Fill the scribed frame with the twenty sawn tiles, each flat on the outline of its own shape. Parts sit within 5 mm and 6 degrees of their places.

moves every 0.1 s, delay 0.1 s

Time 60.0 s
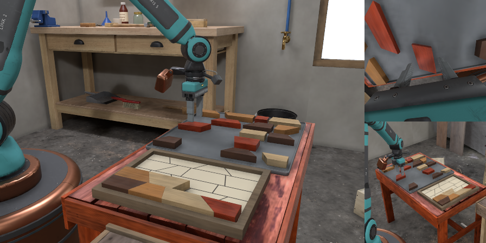C517 R512581508500600500457500410063

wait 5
R499498499
hold
hold
R499505500
R499511500500499500500
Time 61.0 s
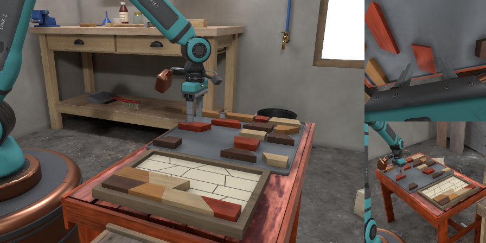C517 R512581508500600500457500410063

R499514500
R500512500500499500489
hold
R500503500
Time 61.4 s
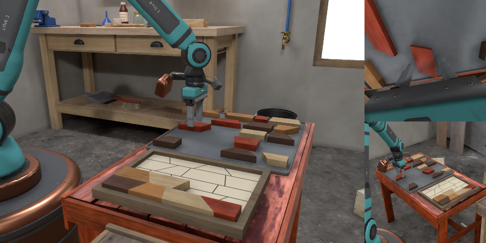C517 R512586508500600500458500409052

hold
R499499499500501500484
hold
hold
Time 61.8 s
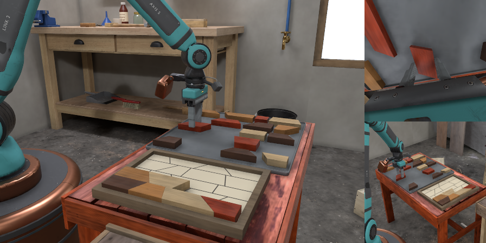C517 R512586508500600500457500410046

hold
R499498500
R499493500
R499487500
R499480500
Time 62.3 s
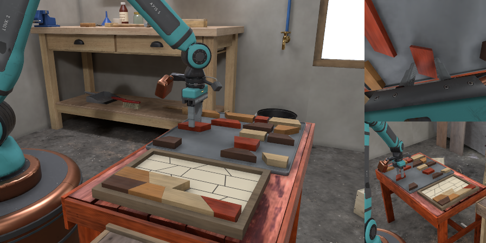C517 R512586508500600500457500410046

R499476498
R499476491500507500500
R499477480500516500500
R499481461500531500500
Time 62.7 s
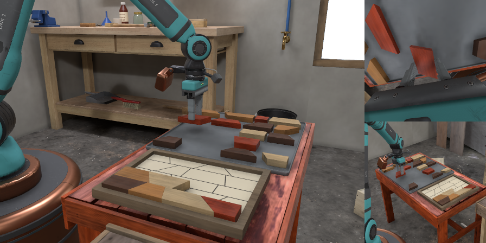C517 R512579507500600500454500411046

R498483444500544499500
R497485429500555499500
R497488422499561499500
R497490418499564500500
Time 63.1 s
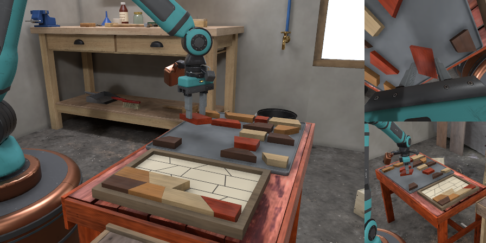C517 R512574489500600501418500443046

R497492417499565500500
R497494417500566500500
R497495417499566500500
R497495417499566500500
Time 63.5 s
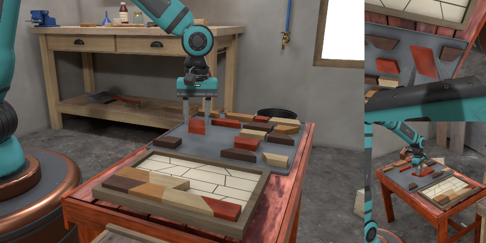C517 R512572463500600501401500513046

R497496416499565500500
R497497416499565500500
R497498416499565500500
R498499416499566500500
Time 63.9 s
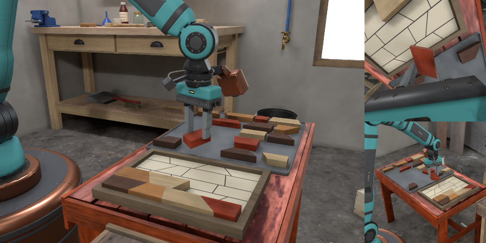C517 R511571436500600501436499577046

R498500417498565500500
R497503420498563500500
R497506425498559500500
R497509439499548500500
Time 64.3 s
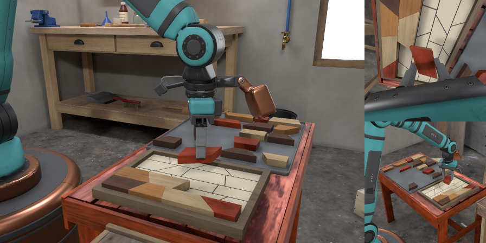C517 R511571409500600501504499600046

R499513455499535500500
R499514475499520500500
R500513489
R500509497
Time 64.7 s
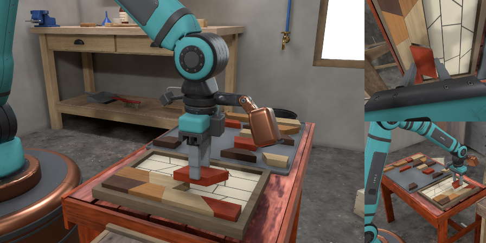C517 R511576395500600500542500591046

hold
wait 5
R500499501
hold
hold
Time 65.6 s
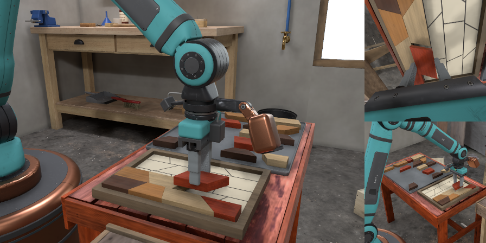C517 R511578395500600500542500591046

R500501501
R500505501
R500511501
R499515501
R498514500
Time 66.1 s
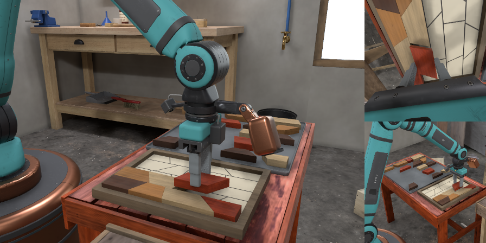C517 R511579395500600500542500591046

R496509500
R495504499
R496501500
hold
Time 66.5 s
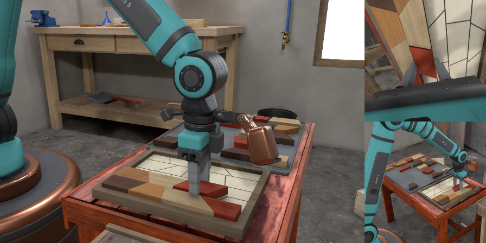C517 R511583395500600500542500591046

hold
hold
R499499500500500500510
R499499500500500500508
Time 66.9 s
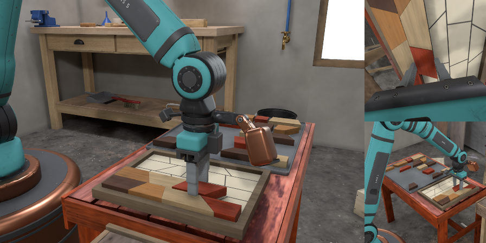C517 R510584395500600500542500591046

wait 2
R500498501
R500492501
R500486502500500500509
R498478510
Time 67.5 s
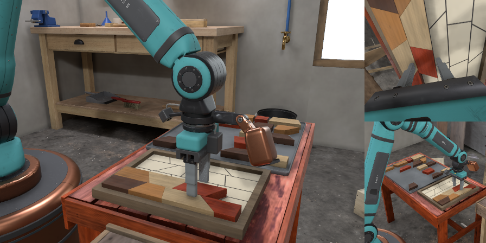C517 R510583395500600500542500591054

R495475522
R490476542
R486479559
R482485574
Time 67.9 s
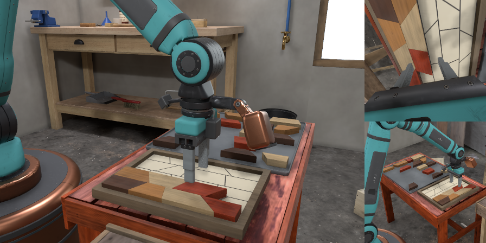C517 R509577400500600500542500591063

R480490582
R479494585
R479496587
R480498587
